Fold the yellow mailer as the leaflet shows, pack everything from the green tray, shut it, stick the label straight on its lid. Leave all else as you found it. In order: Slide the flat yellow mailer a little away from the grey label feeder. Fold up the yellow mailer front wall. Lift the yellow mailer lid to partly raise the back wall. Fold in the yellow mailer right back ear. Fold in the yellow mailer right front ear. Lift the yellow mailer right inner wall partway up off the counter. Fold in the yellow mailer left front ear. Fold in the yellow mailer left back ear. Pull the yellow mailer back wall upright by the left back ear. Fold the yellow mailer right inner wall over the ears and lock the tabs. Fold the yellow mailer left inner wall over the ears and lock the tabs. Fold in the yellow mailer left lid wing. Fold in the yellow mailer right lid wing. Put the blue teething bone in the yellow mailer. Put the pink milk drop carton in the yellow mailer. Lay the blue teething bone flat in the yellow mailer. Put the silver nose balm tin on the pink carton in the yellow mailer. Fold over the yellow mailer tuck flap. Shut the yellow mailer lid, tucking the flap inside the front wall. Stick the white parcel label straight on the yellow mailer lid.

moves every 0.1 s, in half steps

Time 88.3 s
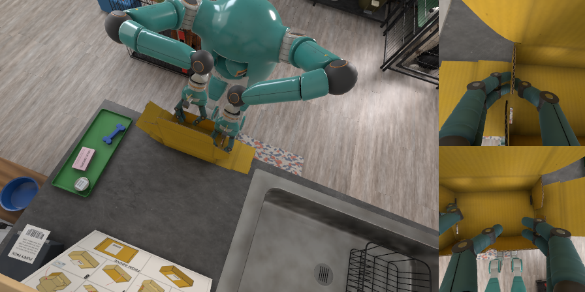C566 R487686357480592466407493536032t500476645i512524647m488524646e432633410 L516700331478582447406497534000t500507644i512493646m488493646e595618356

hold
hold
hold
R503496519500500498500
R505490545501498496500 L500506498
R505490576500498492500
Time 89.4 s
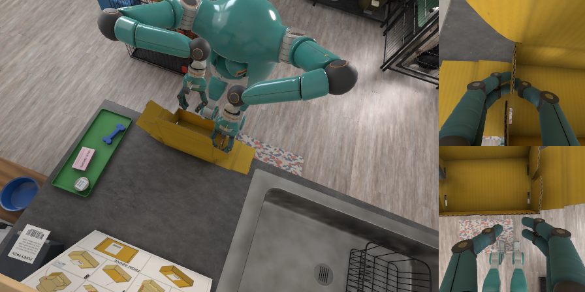C566 R488693374487593465406500535032t500476645i512524647m488524646e424637416 L516700331478582447406497534000t500507644i512494646m488493646e595618356

R490522473e499510498
R493506480
R492484500
R489466520499500498500
R471450534498500491500
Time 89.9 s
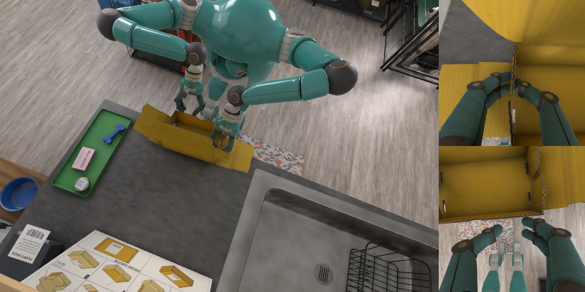C566 R485692372488593465406501535032t500476645i512524647m488524646e422636418 L516700330478582447406497534000t500507644i512494646m488493646e595618356

R451448537496500483500
R427466529492498467500e411528630
R407486518489498454500e407548670
R393496514487498447500
R392496512485498445500
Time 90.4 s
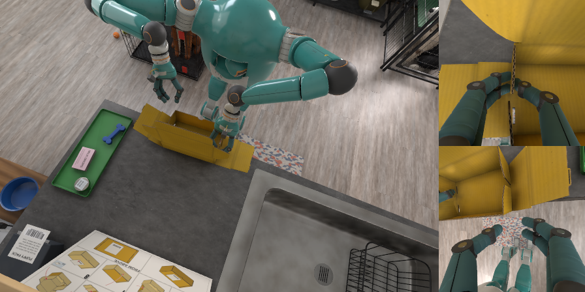C566 R466684379519589458412534532032t500476645i512524647m488524646e402642457 L516700331478582447406497534000t500507644i512493646m488493646e595618356

R391494507485498447500
R391494499486498449500
R395500473488500460500
R405508443490500475500
R430512435495498488500
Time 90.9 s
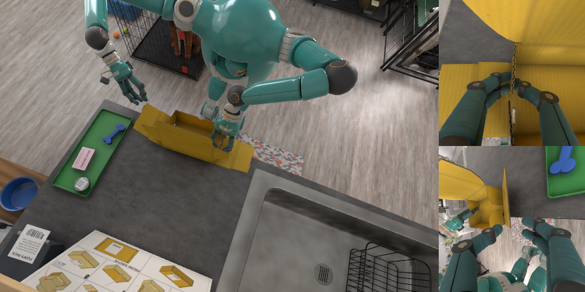C566 R438683375551568448433569525032t500476645i512524647m488524646e402643479 L516700331478582447406497534000t500507644i512494646m488493646e595618356

R454510445
R477506467500500500500
R493502488
R500500498
hold
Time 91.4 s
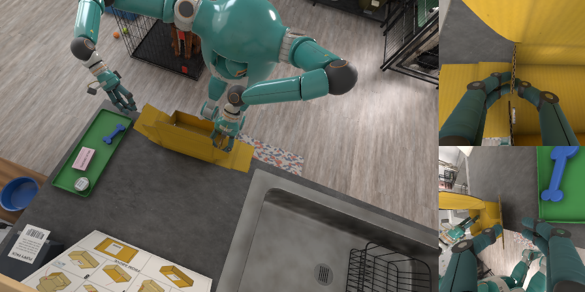C566 R431685367553567448434571525032t500476645i512524647m488524646e400647472 L516700331478582447406497534000t500507644i512494646m488493646e595618356

hold
hold
hold
R501500502
hold
hold
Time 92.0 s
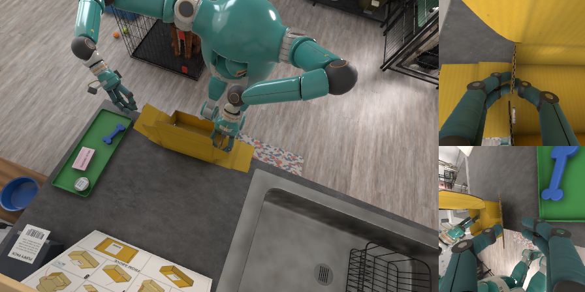C566 R432685367552567448434571525032t500476645i512524647m488524646e400647473 L516700331478582447406497534000t500507644i512494646m488493646e595618356

hold
R514494524500498500500
R535488550502496500500
R565486562504500507500
R592492559507504514500
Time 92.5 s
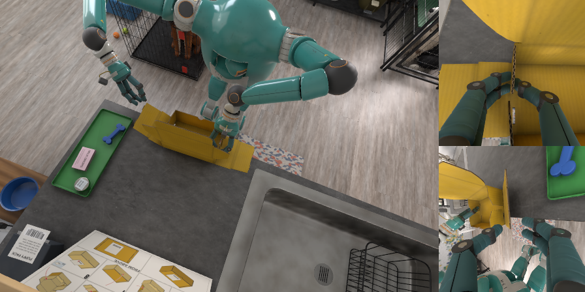C566 R442683378550570449431568526032t500476645i512524647m488524646e402642480 L516700331478582447406497534000t500507644i512493646m488493646e595618356

R607500533512510519500
R608508507514516524500e492504440
R609510493516520527500
R614510490517522529500
R618512489515524531500
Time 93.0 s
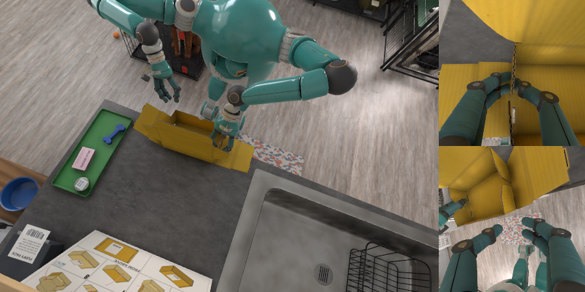C566 R472685379523586455423544545032t500476645i512524647m488524646e402643460 L516700331478582447406497534000t500507644i512494646m488493646e595618356

R619512487513524530500e568480299
R610520481512520526500e593466319
R585534468508512517500
R560542458505506505500
R540542457
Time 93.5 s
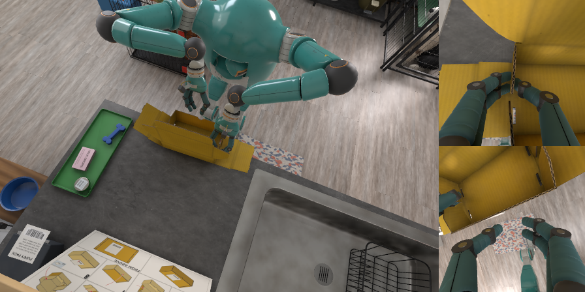C566 R495693371503592460423528558032t500476645i512524647m488524646e421640418 L516700331478582447406497534000t500507644i512494646m488493646e595618356

R529532460
R519518468
R508506475
R503502482
R501502488
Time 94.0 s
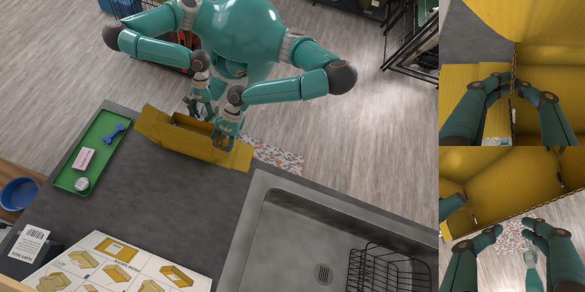C566 R498696364503592460423528558031t500476645i512524647m488524646e426644412 L516700331478582447406497534000t500507644i512494646m488493646e595618356

Rt500498501
hold
R500500498
Rt500497501
R499500498
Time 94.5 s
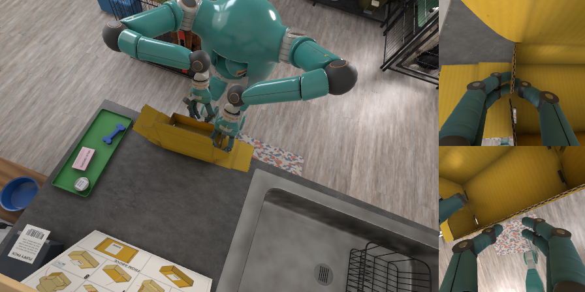C566 R498696364503592460423528558031t500476645i512524647m488524646e426644412 L516700331478582447406497534000t500507644i512494646m488493646e595618356

R498500493
R496500491500498500500
hold
Rt500497500
hold
R499500504
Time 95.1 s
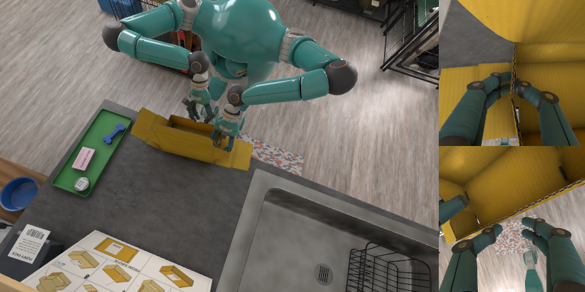C566 R498696363504592460423528557032t500475645i512524647m488524646e426644412 L516700330478582447406497534000t500507644i512493646m488493646e595618356

R497496520t500497501
R488488538t500499500
R467468556t500501500
R443454560499498498500t500502500e445470577
R417454549495492488500e419484622
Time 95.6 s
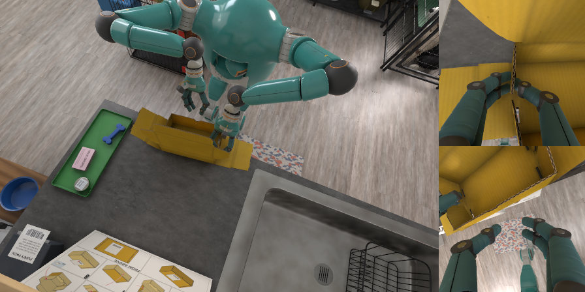C566 R491690374505591459423529556034t500474646i512524647m488524646e418640422 L516700330478582447406497534000t500507644i512494646m488493646e595618356

R397464534490486481500t500501500e407506664
R385480520490482475500e419518688
R384488512487478470500e452512688
R387488506485478469500e479500670
R389488507484480473500
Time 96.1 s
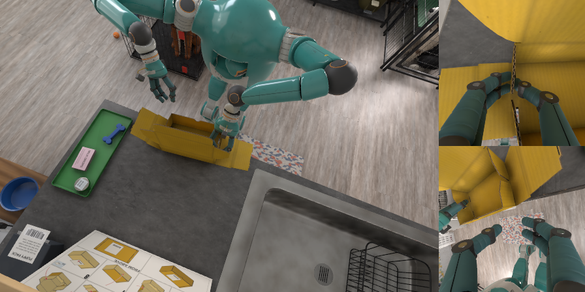C566 R465684379530583453424550541033t500475646i512524647m488524646e401642469 L516700330478582447406497534000t500507644i512493646m488493646e595618356

R388490500484480473500
R386492494484480473500
R397502466488484481500
R417512429494492490500
R444518420
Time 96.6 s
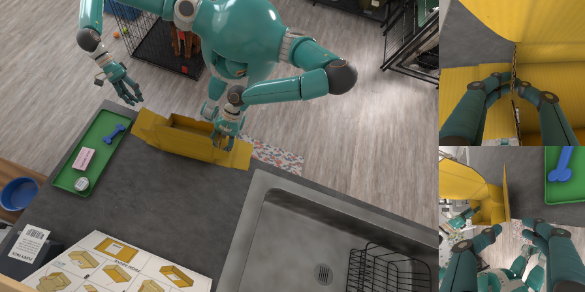C566 R434683373555567450433571522033t500475646i512524647m488524646e401644476 L516700331478582447406497534000t500507644i512494646m488493646e595618356

R463516435500498500500
R481508462e498512458
R494502484
hold
R500502500
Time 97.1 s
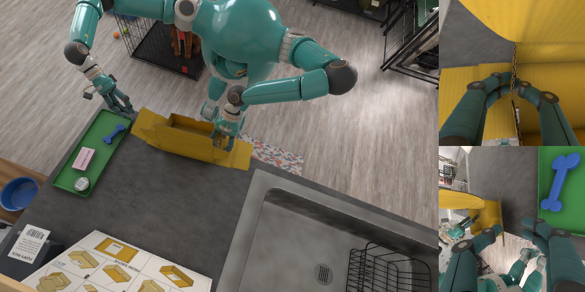C566 R429685364555567451433571521033t500475646i512524647m488524646e400648467 L516700331478582447406497534000t500507644i512494646m488493646e595618356

hold
R499506496502500509500
R499514489507498522500
R496524483511494536500
R495532478513492547500 Lm500523487
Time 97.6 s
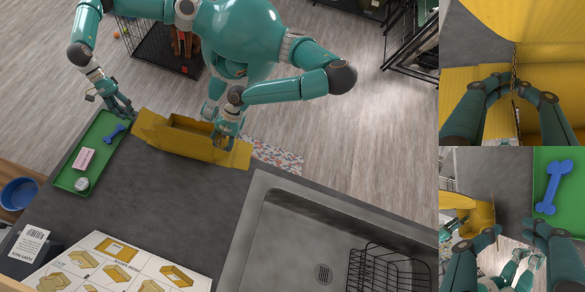C566 R428688362545577455422559523033t500475646i512524647m488524646e401648462 L516700331478582447406497534000t500507644i512494646m488493646e595618356

R510528476510494535500
R535516476503498511500
R546500481496500483500
R549486486489498462500
R547476487489500462500
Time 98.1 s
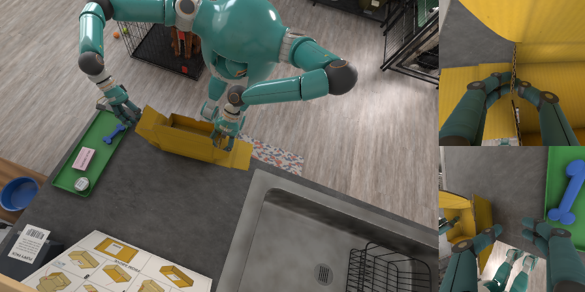C566 R437691356545578457421557520033t500475646i512524647m488524646e401650455 L516700331478582447406497534000t500507644i512494646m488493646e595618356

R549470488494500474500
R555468487498500491500e504490484
R557468486502500509500e507478471
R558476484504500517500e512478460
R560488484506500518500e514484454
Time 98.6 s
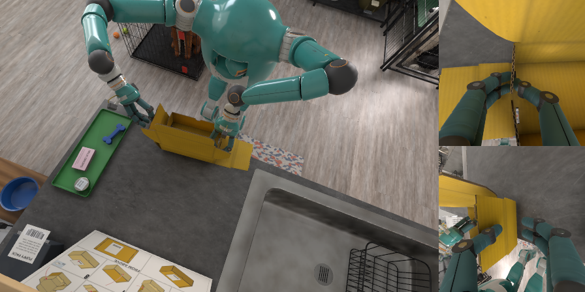C566 R451683352549575456423561520032t500475646i512524647m488524646e403648449 L516700331478582447406497534000t500507644i512493646m488493646e595618356

R553498487504500516500e512486460
R544508489503500511500e511492466
R535516490503500513500e512492468
R533522492505500520500
R533528492509500531500t500496501
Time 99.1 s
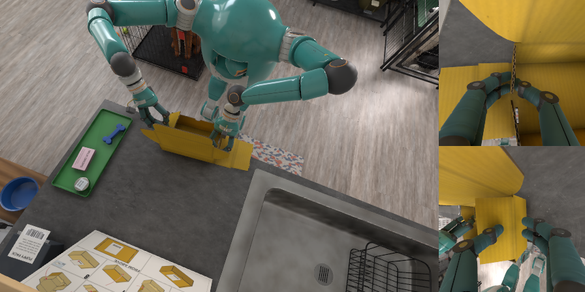C566 R462685350537583459415548522030t500477645i512524647m488524646e407645439 L516700331478582447406497534000t500507644i512493646m488493646e595618356

R533530492510500540500
R524524494509500539500t500496501
R514520495508500533500t500496501
R503514497507500520500
Rm500499500
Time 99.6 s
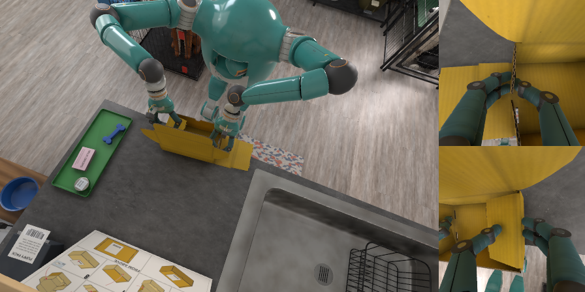C566 R467690348511593465405520525034t500473646i512524647m488525647e414640427 L516700331478582447406497534000t500507644i512494646m488493646e595618356

R498506500501500502500
Rm500498500
hold
R500508498502500507500t500501500
R501512496504500517500
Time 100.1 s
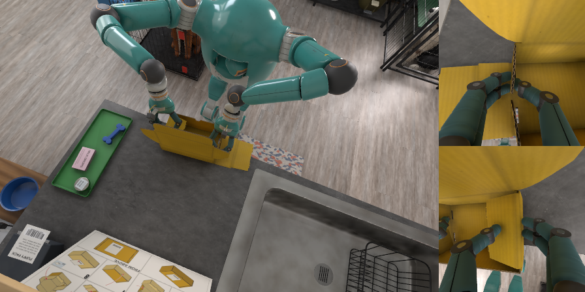C566 R467690348508594466405517525034t500473646i512524647m488524647e415640426 L516700331478582447406497534000t500507644i512494646m488493646e595618356

R499516489504500524500
R496524483502500525500t500501500
R493530478497500520500t500502500
R490530475493500513500
R488530472488500507500m500498500e500510494
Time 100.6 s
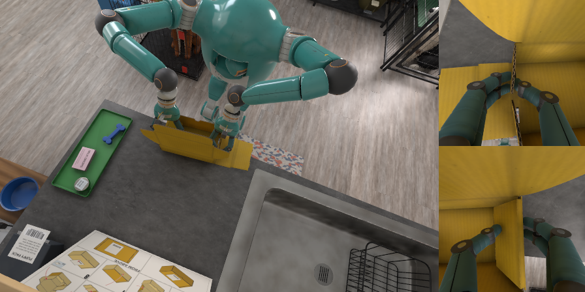C566 R466695344491593465403500524033t500474646i512525647m488524647e420640419 L516700331478582447406497534000t500507644i512494646m488493646e595618356

R490532475484500504500e496510499
R493526480484500504500t500502500
R494520484487500503500
R495514488491500502500
hold
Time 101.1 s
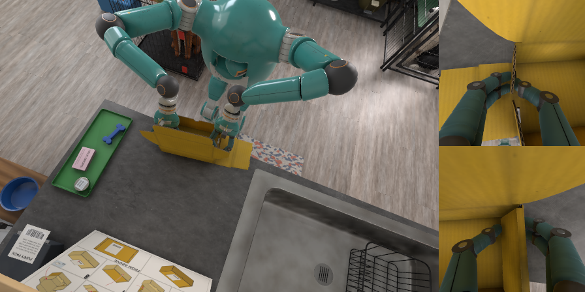C566 R464701339488588454403500524032t500475646i512525647m488523647e419643419 L516700331478582447406497534000t500507644i512494646m488493646e595618356

hold
hold
Ri500494500
hold
Ri500494500
Rt500507498i500496498m500495499
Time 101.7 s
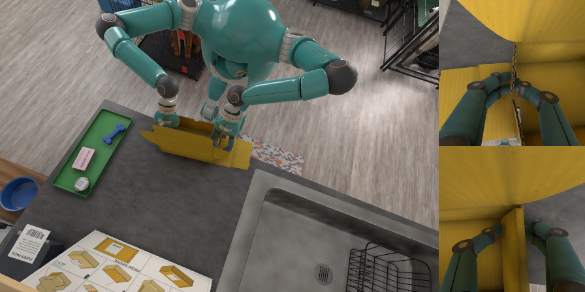C566 R464701339488588453403500524030t500475646i512521647m488523647e419643419 L516700331478582447406497534000t500507644i512494646m488493646e595618356

Rt500519493i500487495m500486496
Rt500529487i500479491m500478492
R498500491t500526487i500476490m500477490 L499504489
R495500478t500518491i500477490m500478490 L491498477
R496500476t500514493m500479491 L489496477
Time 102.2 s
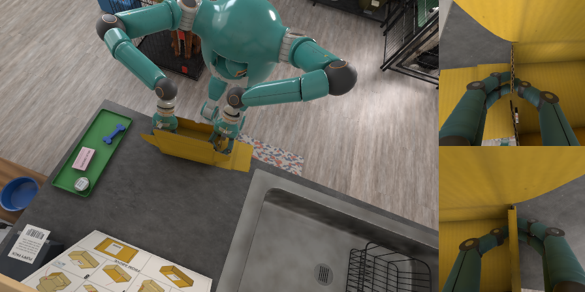C566 R462702336488588454403499525004t500492640i512512644m488513644e420643419 L516700328478582447406497533000t500507644i512493647m488493646e595618355

R500500485m500480492 L493498486
Rt500515493 Lt500473483i500526486
R504498499498500500500
hold
hold
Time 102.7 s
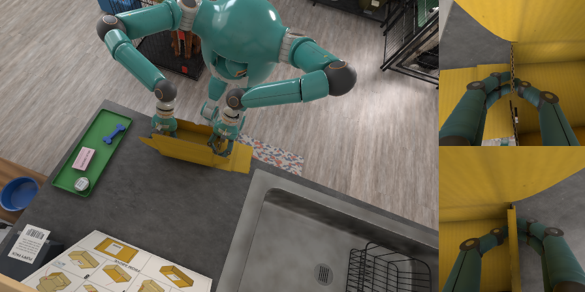C566 R462702335487588453403499525004t500491641i512512644m488512645e420644418 L515699327479582447406497533000t500507644i512493647m488494645e595619355

R504498501492498500500t500511496i500486495m500486494
R504498501483498504500t500505499i500490497m500490496
R503498503472498505500t500502500i500493497m500493497
R503500503465496508500t500500501i500494497m500495498
R503500503463496507500t500499501
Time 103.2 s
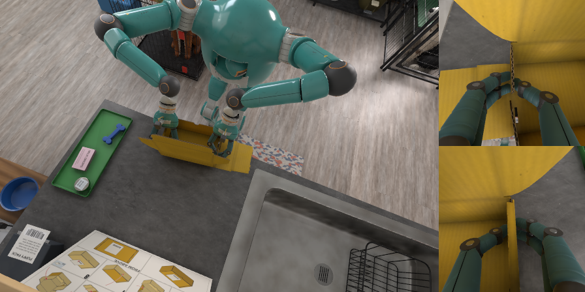C566 R462701335484575435403499523006t500489643i512512645m488512645e417645422 L515699327478582447406497533000t500507644i512492647m488494645e595619355

R505500503463498507500t500498501i500496498m500497499
R505504503469500507500t500501500i500494498m500495499
R506508501478500505500i500495499m500496499 Li500526485m500521489
R504518501487498503500t500502500i500496499m500496499
R504528501t500501500m500496499
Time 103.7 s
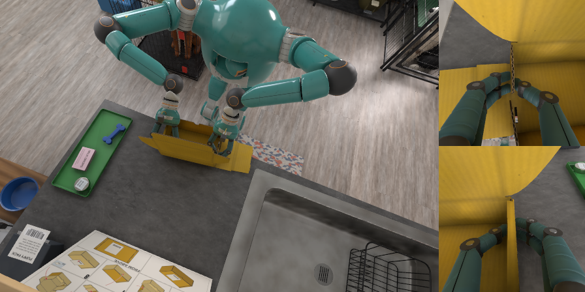C566 R462700335482561423403500523007t500488644i512512645m488512645e414650424 L515699327478582447406497533000t500507644i512493647m488494645e595618355

R504534501t500503499i500497499m500497500
R504536501493500502500
Rt500502499
Rm500497499
R501534502
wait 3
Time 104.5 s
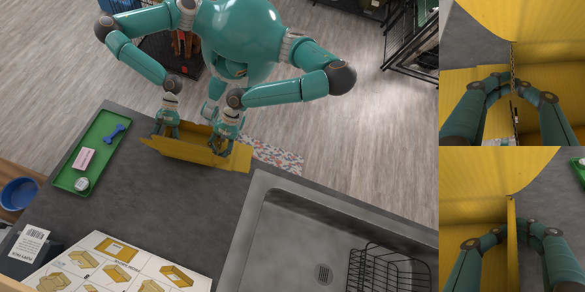C566 R463701335483563424402501522007t500489644i512513646m488513646e414650424 L515699327479582447406497533000t500507644i512492647m488494645e594619355

R501534502486502505500
hold
R501534502486500507500
hold
R501536502486502505500
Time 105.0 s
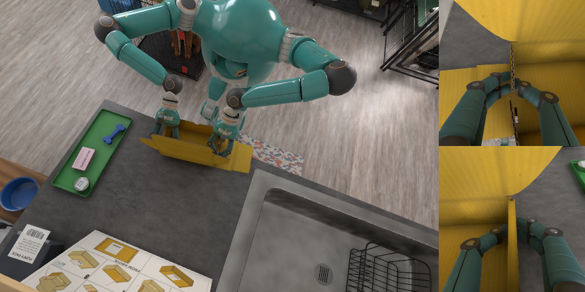C566 R463701335483562423402501522008t500489644i512513646m488514646e414650424 L516699327479582447406497533000t500507644i512492647m488494645e595619355

R501536502486502505500i500496499
hold
Li500527484
hold
R501538504
R501540504e504528491
R501542504486502505500
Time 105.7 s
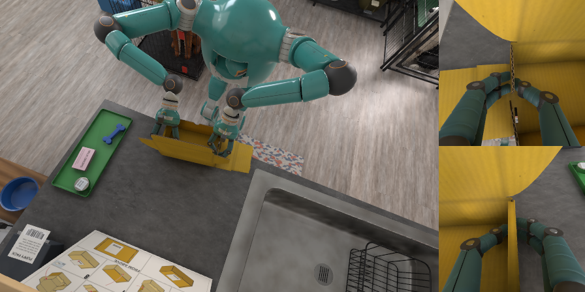C566 R463700335483561422402500522008t500489644i512513646m488514646e414650424 L516699327479582447406497533000t500507644i512492647m488494645e595619355

R501546504
R503550505486502505500
R502554507
R502558509489504503500
hold
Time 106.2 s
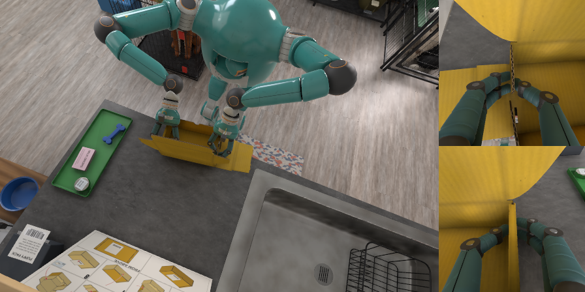C566 R463700335483557420402500521008t500489644i512514646m488514646e414650424 L516699327479582447406497533000t500507644i512492647m488494645e594618355

hold
L495502497
hold
R502560509
R502554509496504501500 L497504497
R502546509498504500500 L497506497
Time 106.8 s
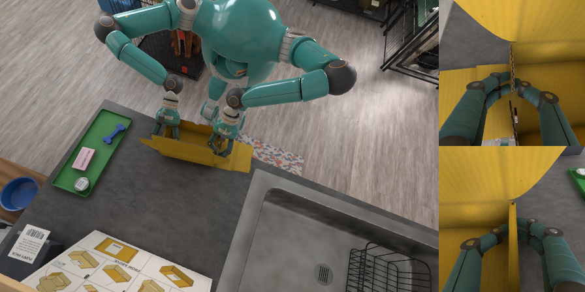C566 R463700335483558420402500520008t500489644i512514646m488514646e414650424 L515699327479582447406497533000t500507644i512492647m488494645e594619355

R500534508500504500500 L497508497m500520490
R501520504500502502500 L497508497
R501508502497502503500 L496508499
R502500500495500503500 L496508499
Rt500502500i500495499m500495499
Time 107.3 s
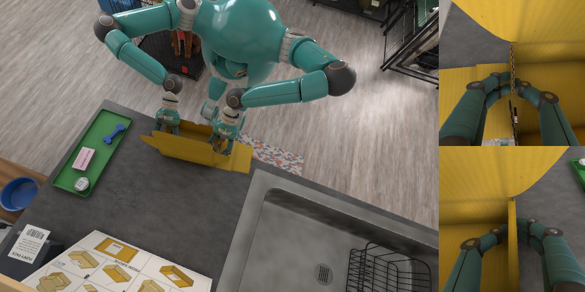C566 R463701336483564425402500522008t500489644i512514646m488514646e414649424 L515700327478582447406497533000t500507644i512492646m488494646e594619355

hold
R502506499m500496499 L499508498
R502512499494500500500t500502499i500495498 L499510498
R502518499494500500500 L499512498
R502526499494500500500 L497514497
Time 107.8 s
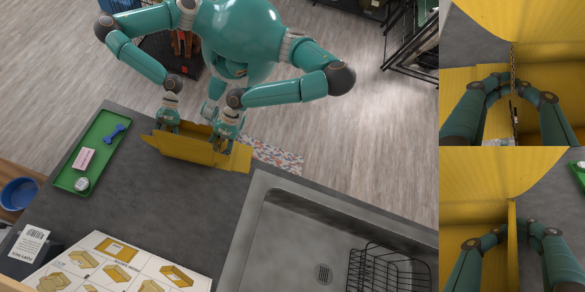C566 R463701336483562423402500522007t500489644i512513646m488513646e414649424 L515700327478582447406497533000t500507644i512493646m488494646e594619355

R502530499493500502500 L497514497
R502534499 L497514497
hold
R500534498
R500534498491500504500
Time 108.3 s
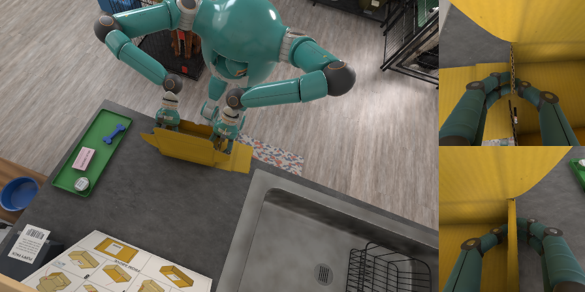C566 R463701336484563424402501521007t500489644i512514646m488514646e414650424 L515700327478582446406497533000t500507644i512492646m488494646e594619355

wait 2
R500536498
R500538498488502505500
R500542498e502530490
R500548498486502505500e502532490
R500550498 L497516497
R502554500489504503500
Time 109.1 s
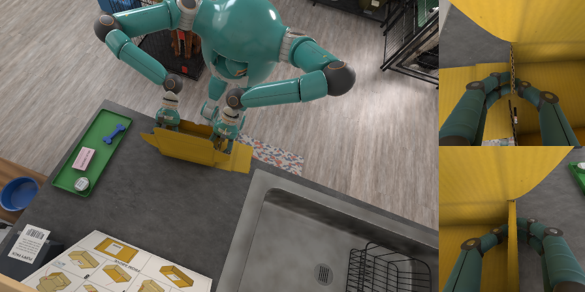C566 R463701335484561422402500521007t500489644i512514646m488514646e414649424 L515700327478581446406497533000t500507644i512492646m488494646e594619355

hold
hold
hold
R501552502 L497512497t500486492i500515493m500511495
R501548502 L497506497t500499500i500501500m500501500
R501542502495504503500 L499500496t500501500i500499500m500499500
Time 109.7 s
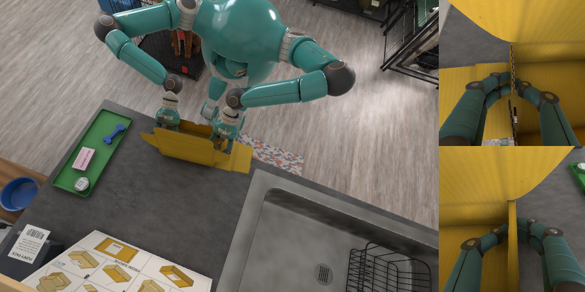C566 R463700335484561422402501521008t500490644i512514646m488514647e414649424 L515700328478582447406497534000t500508645i512492646m488493646e594619355

R501536502 L499494496t500502500i500498500m500497500e501490504
R500528500493504504500 L499490496t500503499i500497499m500496499
R500524498 L499492498t500508500i500492500m500491500
Rm500495498 L500496498t500512500i500488499m500489500
L500494498i500491500m500490501
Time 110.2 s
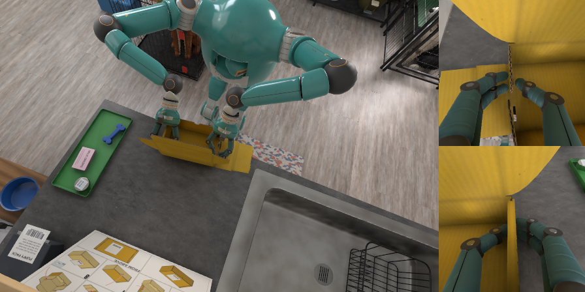C566 R463701336483562424402501522007t500489644i512513646m488514646e414649424 L515698328478582447406497534015t500516645i512484646m488485646e594618356

L503482505
L507464512
L512446519500502500500
L519436523498510501500
L534452521490528506500
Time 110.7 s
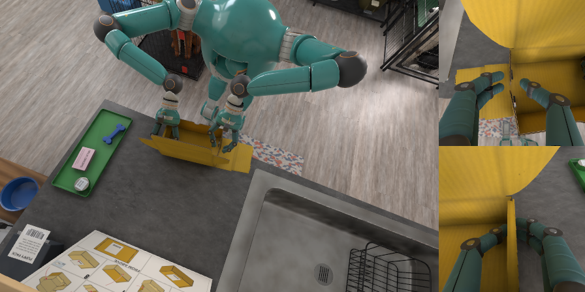C566 R463701336483562424402501522007t500489644i512513646m488513646e414649424 L518686332476581447407497537026t500522645i512479646m488479646e601613359

L548474512482546512500e627538518
L554488506478554515500
L549496502478556515500
L538504497481558518500
L529512493485556519500
